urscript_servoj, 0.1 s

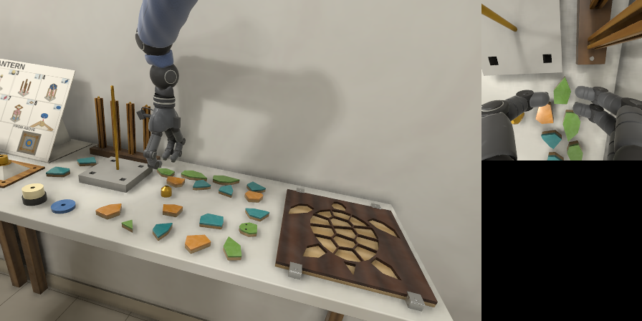R joints -47 123 26 101 -60 17 149, 704 -588 38, -1 0 -100, 92 -39 -1, 39, tips 0 -32 158, 15 30 160, -15 30 160. Torso joints 639. Base. Camera -91 -711 409, 91 -13 -39, -9 -99 11
servoj([-0.8224, 2.1543, 0.4470, 1.7547, -1.0557, 0.2932, 2.5965])
rq_move(189)
set_thumb([0.000, -0.032, 0.158])
set_index([0.015, 0.030, 0.160])
set_middle([-0.015, 0.030, 0.160])
set_torso([0.639])
set_base([0.000, 0.000, 0.0000])

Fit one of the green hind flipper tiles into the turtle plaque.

servoj([-0.8306, 2.1546, 0.4478, 1.7551, -1.0492, 0.2884, 2.5993])
set_thumb([0.000, -0.032, 0.159])
